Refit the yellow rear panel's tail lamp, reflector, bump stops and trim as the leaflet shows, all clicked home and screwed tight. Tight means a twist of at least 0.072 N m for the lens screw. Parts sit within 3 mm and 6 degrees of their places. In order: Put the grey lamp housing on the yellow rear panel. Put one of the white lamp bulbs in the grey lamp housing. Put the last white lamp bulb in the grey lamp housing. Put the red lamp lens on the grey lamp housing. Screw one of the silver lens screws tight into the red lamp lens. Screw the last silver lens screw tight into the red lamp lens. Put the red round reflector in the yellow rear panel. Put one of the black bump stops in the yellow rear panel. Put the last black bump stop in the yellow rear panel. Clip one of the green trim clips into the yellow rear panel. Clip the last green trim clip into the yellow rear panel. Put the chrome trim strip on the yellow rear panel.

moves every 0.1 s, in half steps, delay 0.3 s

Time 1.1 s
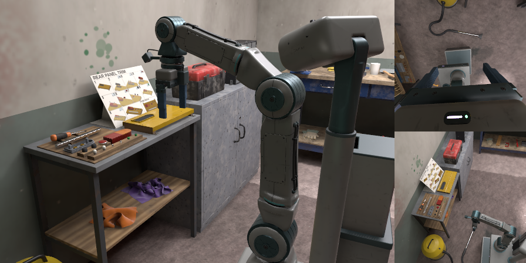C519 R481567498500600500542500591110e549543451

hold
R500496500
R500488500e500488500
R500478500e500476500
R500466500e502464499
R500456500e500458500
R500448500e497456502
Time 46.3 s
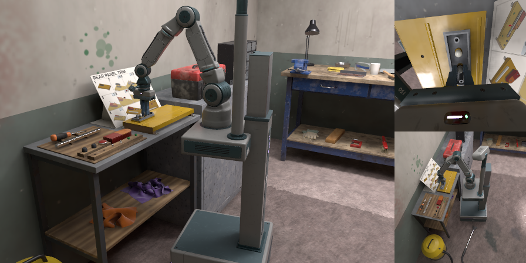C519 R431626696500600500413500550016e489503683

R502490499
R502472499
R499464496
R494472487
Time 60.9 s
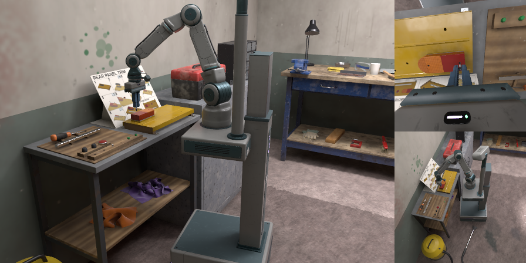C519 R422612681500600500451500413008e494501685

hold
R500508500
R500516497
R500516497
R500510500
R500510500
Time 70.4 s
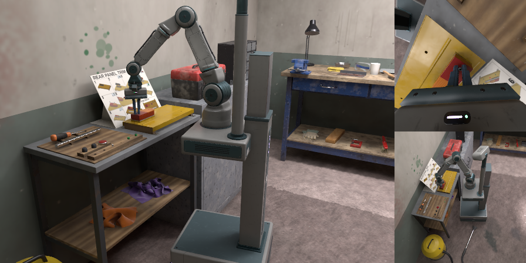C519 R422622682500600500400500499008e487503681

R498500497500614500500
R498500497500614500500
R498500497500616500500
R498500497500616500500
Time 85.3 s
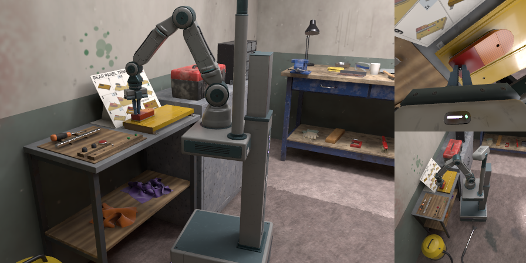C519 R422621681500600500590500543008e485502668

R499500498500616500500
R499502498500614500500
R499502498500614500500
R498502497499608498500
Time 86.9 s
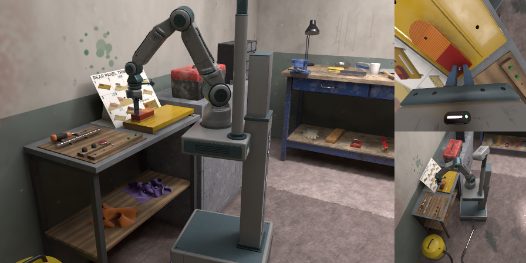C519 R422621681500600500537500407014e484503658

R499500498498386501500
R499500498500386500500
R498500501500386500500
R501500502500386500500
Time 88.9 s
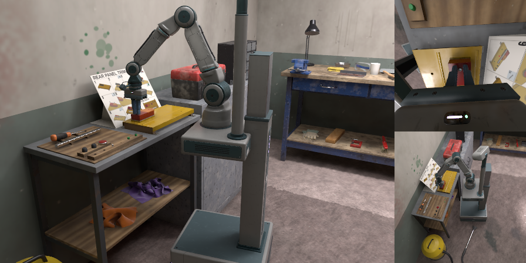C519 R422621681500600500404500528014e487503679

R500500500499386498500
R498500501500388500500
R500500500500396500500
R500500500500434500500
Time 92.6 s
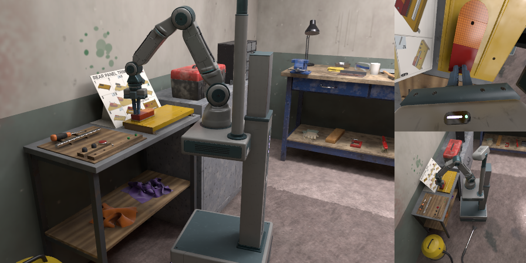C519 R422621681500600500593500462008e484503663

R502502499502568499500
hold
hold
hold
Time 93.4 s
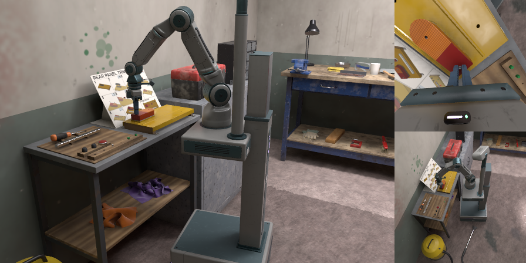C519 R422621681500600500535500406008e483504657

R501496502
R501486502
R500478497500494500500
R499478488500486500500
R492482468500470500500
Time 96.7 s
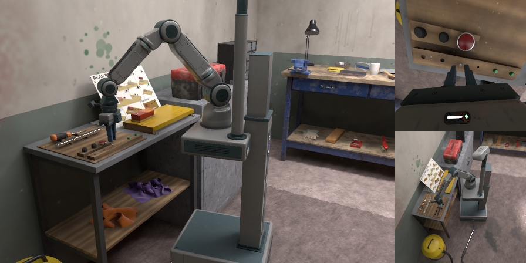C519 R407630604500600500523500597020e467517640

R500512500
R500508500
R500504500500500500480
hold
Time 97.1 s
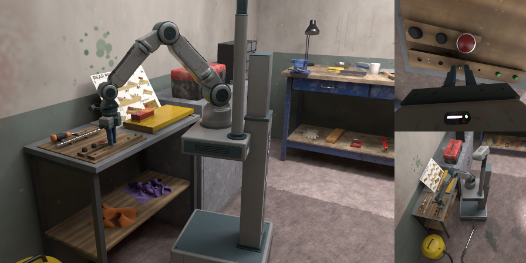C519 R407634604500600500523500597020e466518639

hold
hold
R500490500
R500470500
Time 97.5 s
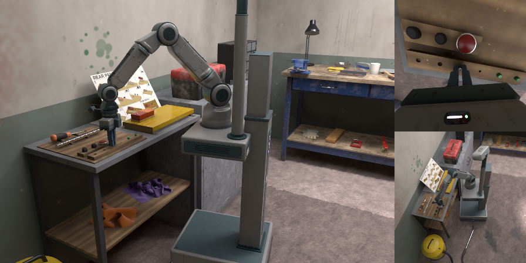C519 R407635604500600500523500597008e465519639

R501460502500498500500
R504464505500494500500
R504462512500484500500
R504444522500470500500
R511430537500454500500
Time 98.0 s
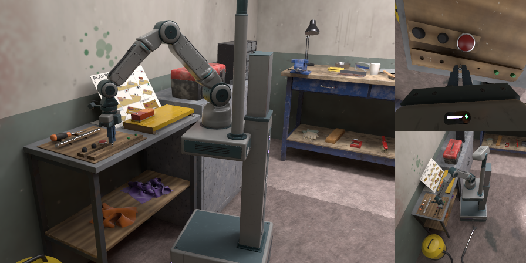C519 R407629604500600500522501598008e468516641

R517428550500440500500
R519444566502432499500
R524468583502430499500
R527486593500430500500
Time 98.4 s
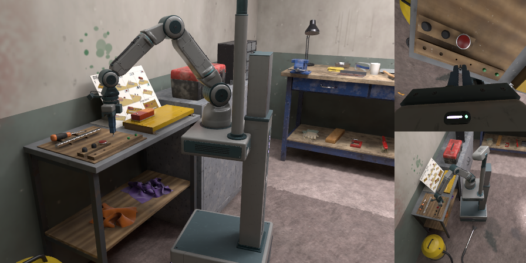C519 R409617610500600499496501600008e475509649

R529494599500430500500
R529498602502430499500
R529500602500430497500
R529500602499430498500
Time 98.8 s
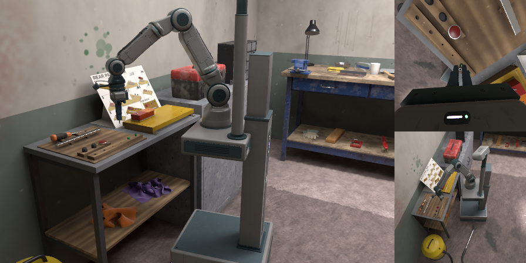C519 R414610628499600500447500585008e483503660

R529500602500430500500
R531500601500430500500
R531500601500430500500
R529500602500430500500
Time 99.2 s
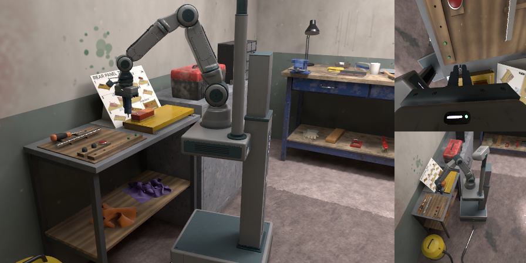C519 R420610650500600499412501548008e491500668

R529500602502430499500
R529500602502430499500
R529500602500430500500
R528502597500432500500
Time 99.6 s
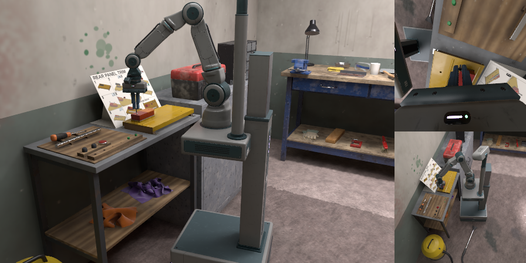C519 R425610669500600499400500505008e496499673

R528506590500436500500
R522508574500446500500
R515510552500462500500
R507508528501478502500
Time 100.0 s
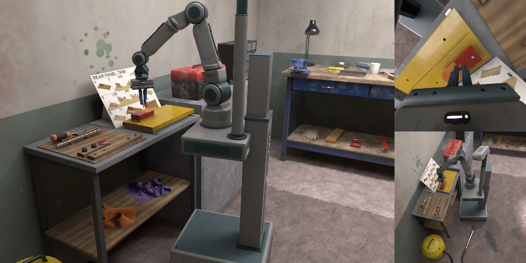C519 R431610690500600500410500456008e500498678

hold
R501500502
hold
hold
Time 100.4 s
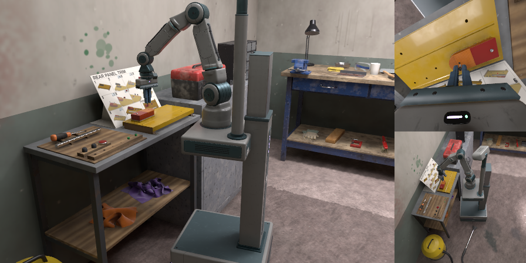C519 R434612702500600500427500432008e500499682

R500508500
R501514502
R501514502
R500508500
R500510500
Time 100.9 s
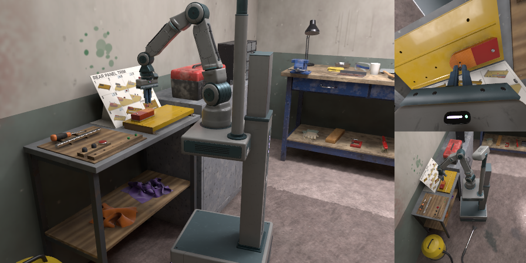C519 R434613702500600500427500431008e500499682

R500514500
R500516500
R500516500
R500518500
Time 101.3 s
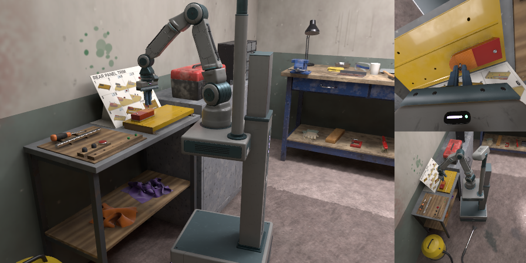C519 R434616703500600500427500431008e498500683

R500518500
R500514500
R500510500
hold
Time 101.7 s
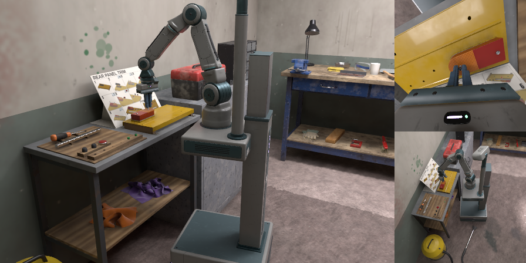C519 R434620703500600500427500431008e496501685

hold
R498504501500546500500
R498504501500592500500
R498504501500612500500
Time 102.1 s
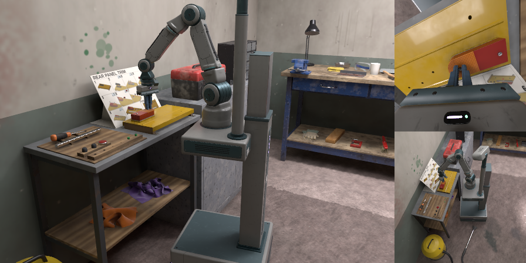C519 R434621702500600500427500431008e496501685

R498504501500614500500
R500504500500614500500
R500504500500614500500
R500504500500614500500
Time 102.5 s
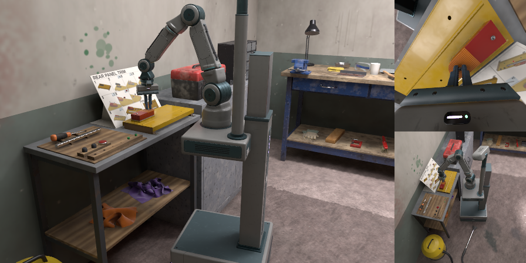C519 R434621702500600500401500487008e495501683

R500504500500616500500
R500504500499616498500
R500504500499614498500
R500504500500614500500
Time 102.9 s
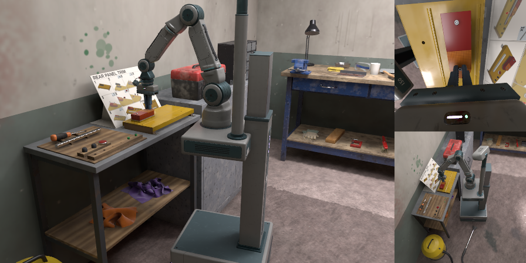C519 R434621703499600500417500556008e494500680

R500504500500614500500
R500504500499614498500
R500504500499616498500
R499504498500616500500
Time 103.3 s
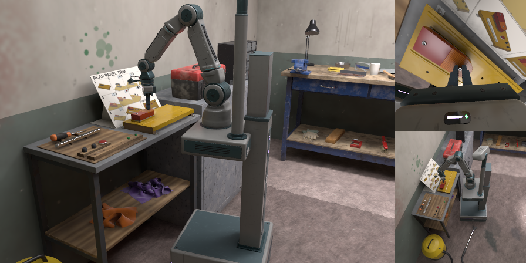C519 R434621703499600500496500600008e492500677

R500504497500614500500
R500504497499614498500
R500504497499614498500
R499504498499614498500
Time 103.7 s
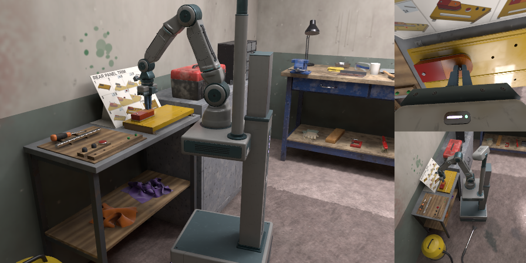C519 R434621703499600500572500570008e491500674

R499504498500616500500
R499504498500616500500
R499504498500614500500
R498504497500614500500
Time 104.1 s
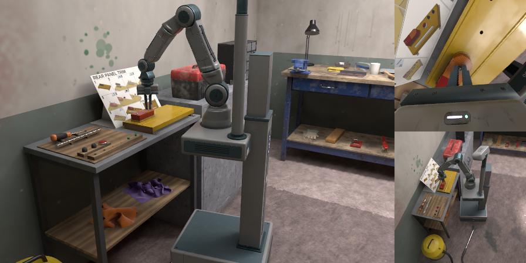C519 R434621703500600500600500494008e489501670

R498504497499614498500e483506472
R498504497499614498500
R498504497500606500500
R498504497500568500500
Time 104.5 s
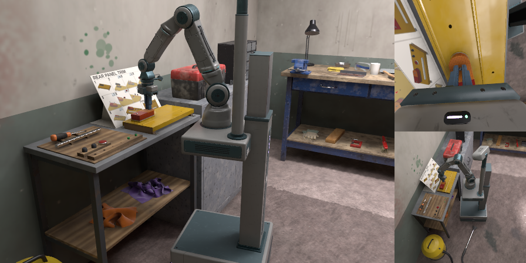C519 R434621703500600500563500422008e487502666

R498504497500528500500
hold
hold
R498504497500500500510
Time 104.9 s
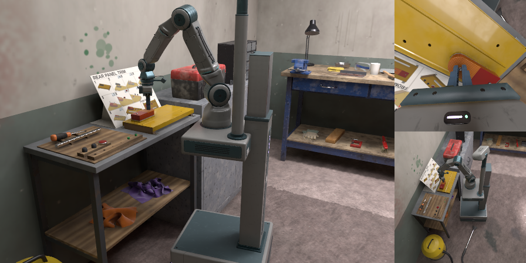C519 R435621703500600500509500400008e486502663

R498504497500500500506
hold
hold
R500500500498492501500
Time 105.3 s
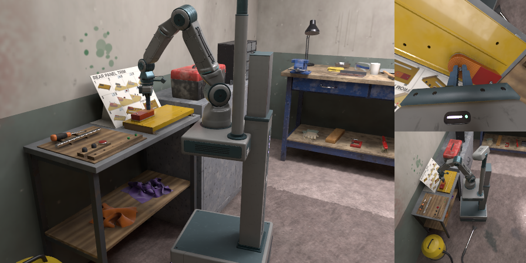C519 R434621702500600501506501400018e485503662

R500500500498454501500
R500500500500412500500
R500500500500390500500
R498500501500386500500
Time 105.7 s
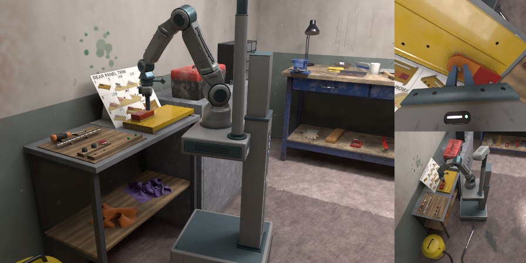C519 R434621702500600500508500400014e485502663

R500500500498386501500
R500500500498388501500
R501500502500388500500
R501500502500386500500
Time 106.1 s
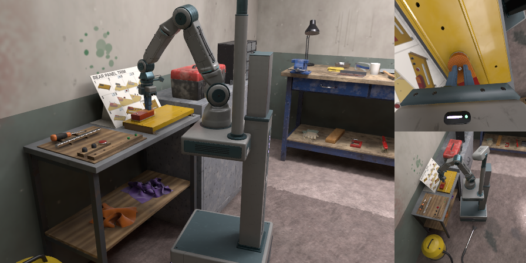C519 R434621702500600500579500439014e488501668

R500500500498386501500
R500500500498388501500
R500500500500388500500
R500500500500388500500
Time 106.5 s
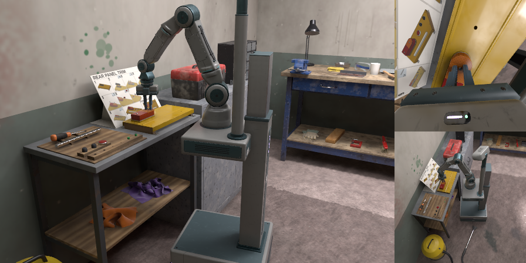C519 R434621703500600500600500507014e489501671

R500500500500386500500
R500500500500386500500
R500500500500388500500
R500500500498388501500
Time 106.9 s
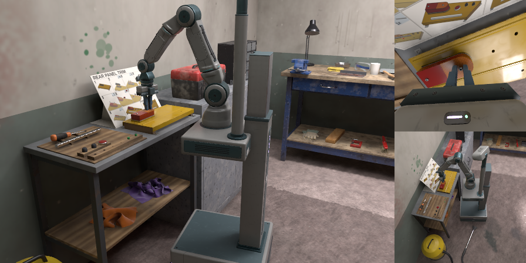C519 R434621702500600500554500584014e491501675

R500500500498386501500
R501500502500386500500
R500500500500388500500
R500500500500388500500
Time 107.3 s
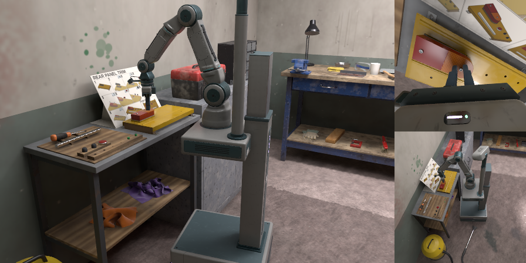C519 R434621702500600500484500599014e492501677

R501500502500386500500
R501500502500386500500
R500500500500388500500
R500500500500388500500
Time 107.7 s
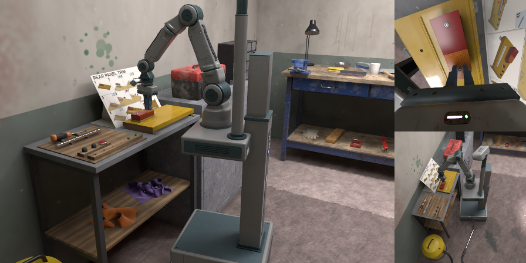C519 R434621702500600500416500555014e493501681

R500500500500386500500
R500500500498394501500
R500500500498434501500
R500500500500476500500
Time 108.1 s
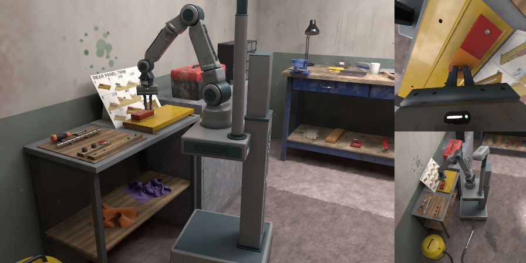C519 R434621702500600500403500475014e495501684

hold
R500500500500500500486
hold
hold
